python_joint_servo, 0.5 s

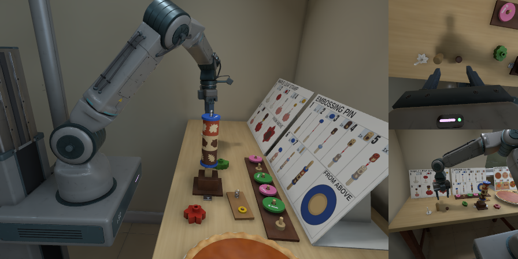R joints -5 36 59 96 -38 68 -116, 433 360 133, 6 -3 -100, 17 -99 4, 64. Torso joints 437. Camera 376 -569 409, 0 94 -34, 100 1 3
arm.servo_j([-0.087, 0.636, 1.029, 1.667, -0.658, 1.191, -2.019])
arm.gripper.move(0.064)
torso.move(0.437)

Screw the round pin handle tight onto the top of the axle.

arm.servo_j([-0.193, 0.769, 1.010, 1.514, -0.676, 1.237, -2.095])
